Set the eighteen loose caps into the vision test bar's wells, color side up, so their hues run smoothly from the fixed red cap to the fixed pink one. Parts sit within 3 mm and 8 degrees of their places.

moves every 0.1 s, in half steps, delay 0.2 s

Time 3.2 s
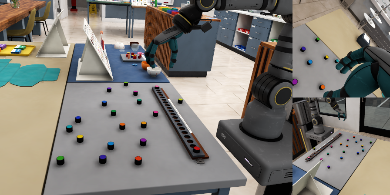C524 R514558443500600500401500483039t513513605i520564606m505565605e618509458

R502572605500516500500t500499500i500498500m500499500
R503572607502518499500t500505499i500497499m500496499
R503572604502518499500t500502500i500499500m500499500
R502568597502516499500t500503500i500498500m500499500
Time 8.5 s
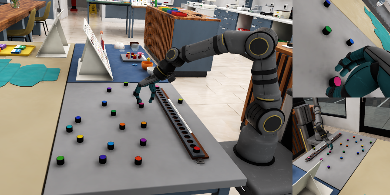C524 R505611496500600500400500506030t513518604i520561605m505561605e593537457

R495500504
R491500508
R486502514
R483506517
R483512517
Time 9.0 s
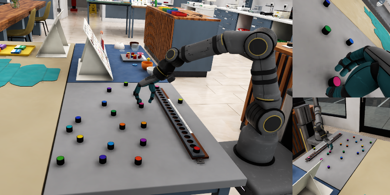C524 R504611497500600500400500506030t513518604i520561605m505561605e591537457

R487518513
R492522509
R495522504t500503500i500498500m500498500
R498520501t500505500i500496500m500496500
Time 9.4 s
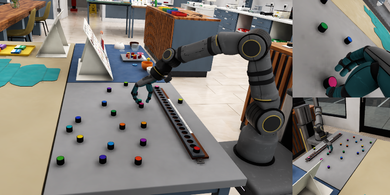C524 R502613500500600500400500506030t513518604i520561605m505561605e587539458

R500514500t500505500i500496500m500496500
R500508500t500504500i500495500m500496500
Rt500504500i500495500m500496500
Rt500504500i500495500m500496500
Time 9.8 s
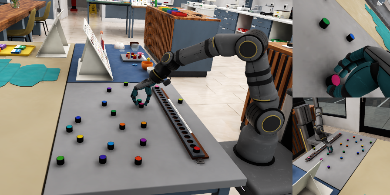C524 R502616500500600500400500506022t513522604i520557605m505557605e586539458

Rt500504500i500495500m500496500
Rt500499500i500501500m500495500
R500498500t500503499i500499499m500500499
R500486500t501508498i499497499m500499499
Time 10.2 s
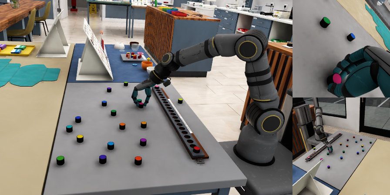C524 R502616500500600500400500506016t513524605i520553606m505553605e586539458

R500472503t501510498i499495499m500498499
R505460512
R512456527
R521462550500498500500
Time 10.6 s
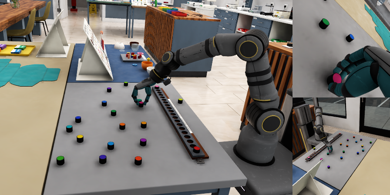C524 R502614500500600500400500506015t513526604i520553606m505553605e587539458

R530470571
R540484592500496500500m500496498
R546492605500496500500i499494498
R548498614500496500500t500508497
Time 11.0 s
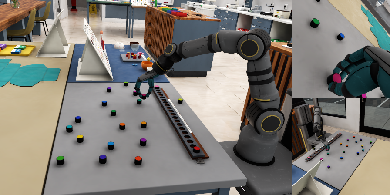C524 R506607509500600500400500505015t513526605i520553606m505553605e588539461

R548500614500496500500t500509497
R546502605500496500500t501511497
R540504592
R532506572500498500500m500496499
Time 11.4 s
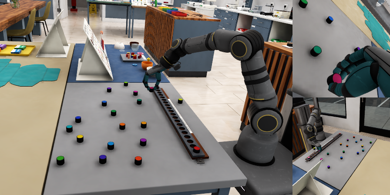C524 R515607528500600500400500503014t512525604i520552605m505553605e583542469

R525508555
R516508538
R510508525
R506506513
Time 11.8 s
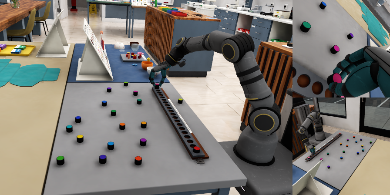C524 R520608540500600500400500502014t512526604i520553605m505553605e580546475

R504504507
hold
hold
R499500498500498500500
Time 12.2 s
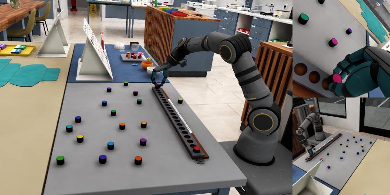C524 R522609543500600500400500502014t512526604i520553605m505553605e580546476

hold
hold
hold
R498508501
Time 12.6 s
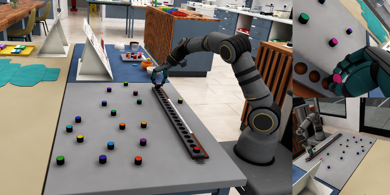C524 R522609543500600500400500501014t512526604i520553605m505553605e580547476

R498518501
R498526501
R500526500t501508498i500495499m500497499
R500520500t500503500i500498500m500499500
R500512500t500499500i500501500m500501500
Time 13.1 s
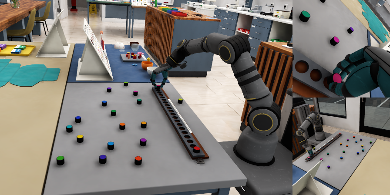C524 R522612543500600500400500501014t512526604i520553605m505553605e579547477

Rt500499500m500501500
Rt500498500i499502500m500502500
R499500498t500498500i500503500m500503500
Rt500494500i500506500m500506500
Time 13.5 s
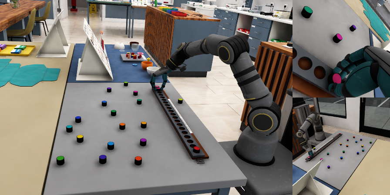C524 R522614543500600500400500501018t512524605i520554606m505554605e579548477

Rt501493500
hold
Rt500498500
hold
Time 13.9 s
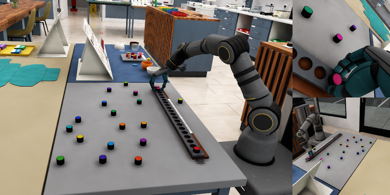C524 R522614543500600500400500501029t512518605i520560606m506560605e579548477

R498490501t500501500
R497478500
R492468496500502500500
R482466491
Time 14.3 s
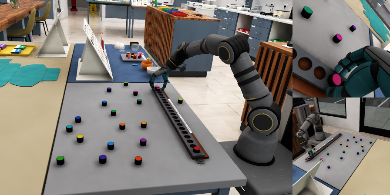C524 R522613543500600500400500501030t513518605i520560606m506560605e579547477

R463472484500506500500
R445478478500508500500e480506483
R428488469500510500500
R417494465500512500500
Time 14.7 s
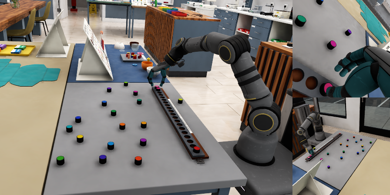C524 R516608541500600500400500504030t513518605i520560606m506560605e578547475

R415500464500512500500
R422504466502510499500
R436508473503508500500
R451512478501506502500
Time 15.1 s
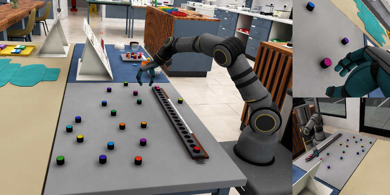C524 R502607536500600500401500510030t513518605i520560606m506560605e573550472

R467514486
R477512491500504500500
R485508494500502500500
R492506496
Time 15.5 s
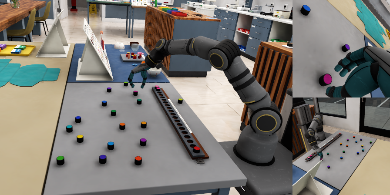C524 R495610533500600500401500513030t513518605i520560606m506560605e570552471

hold
hold
R500500500
hold
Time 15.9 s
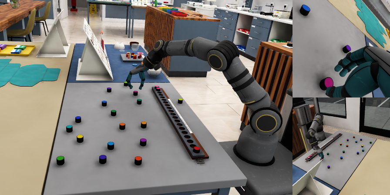C524 R494611533500600500401500514030t513518605i520560606m506560605e569552471

hold
R500510500
R500520500
R500528500
R500526500t500504500i500496500m500497500
R500522500t500506500i500494500m500495500
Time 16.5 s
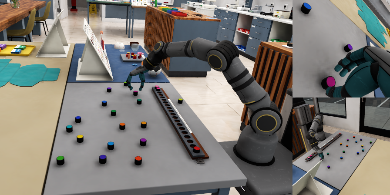C524 R494613533500600500401500514030t513518605i520560606m506560605e569553472

R500514500t500506500i500494500m500495500
R499508498t500505500i500494500m500494500
Rt500505500i500494500m500494500
Rt500500499i500499500m500494500
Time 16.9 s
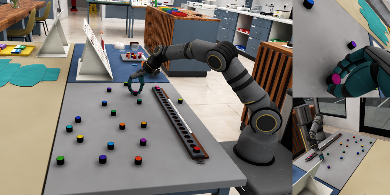C524 R494616533500600500401500514018t513524605i520554606m506555605e568553472

Rt500503499i500497499m500499499
Rt501508498i499496498m500498498
R500498500t501511497i499495498
R500486500t501510498m500497499
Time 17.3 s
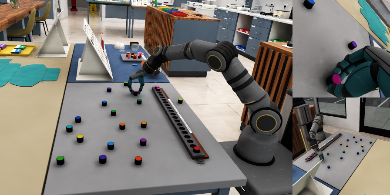C524 R494616532500600500401500514016t513524605i520552606m506552605e568553472

R503470500
R514458501500498500500i499494499
R531456506500496500500
R557462510500492500500
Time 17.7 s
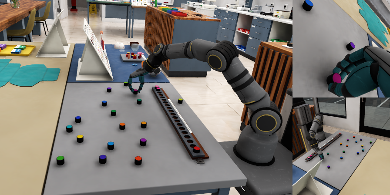C524 R495613533500600500401500514015t513525605i520553605m506552605e569552471

R581470513500490500500t501509497m499496498
R598484515500488500500t501510497
R601496515500488500500
R586504512499488498500i499493498
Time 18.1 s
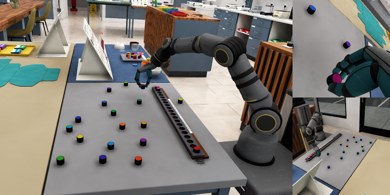C524 R510607535500600501400499507014t513525604i521552606m505552605e577547471

R567506509499490498500t501511497m500496499e523488499
R546508508
R529508504500496500500
R515506503
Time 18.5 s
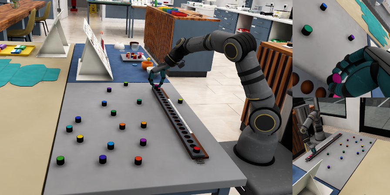C524 R520608536500600500400500502014t512525604i521552606m505552605e582544471

R508504501
hold
hold
hold
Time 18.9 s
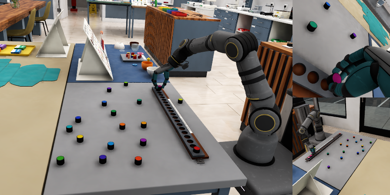C524 R523609536500600500400500501014t512525604i521552606m505552605e583543471

R498508501
R498518501
R498526501
R500526500t501509498i498494498m500497499
R500520500t500503499i499498499m500499499
